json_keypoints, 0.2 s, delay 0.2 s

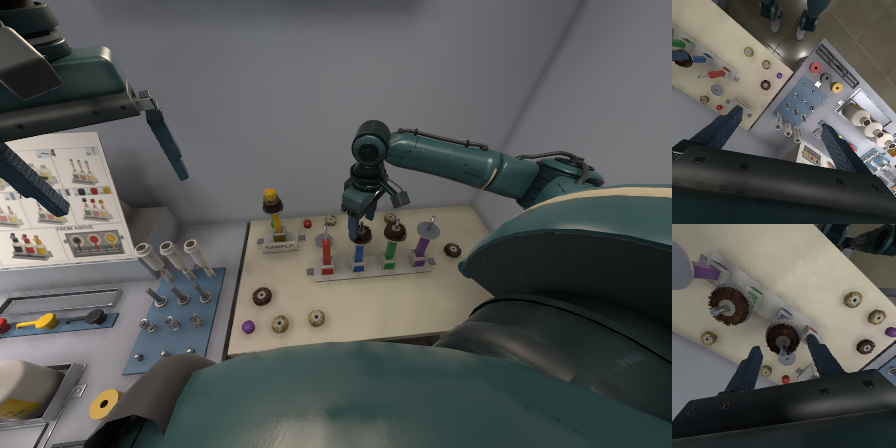R 405 -301 193, 0 1 -100, -38 92 0, 63. L 414 49 448, 0 0 -100, 0 100 0, 110. Base. Head -31 47. Camera 97 -42 622, 58 -35 -73, -52 -85 0
{"right": {"points": [405.2, -301.5, 313.5, 421.1, -339.0, 193.3, 389.5, -262.7, 193.7]}, "left": {"points": [413.8, 49.2, 568.3, 413.8, 114.2, 448.3, 413.8, -15.8, 448.3]}, "base": [0.0, 0.0, 0.000], "head": [-0.547, 0.822]}

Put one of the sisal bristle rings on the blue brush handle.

{"right": {"points": [387.5, -259.5, 367.7, 404.6, -298.3, 247.8, 370.5, -221.2, 247.7]}, "left": {"points": [413.7, 49.4, 568.4, 413.7, 114.3, 448.4, 413.7, -15.7, 448.4]}, "base": [0.1, -0.1, 0.000]}
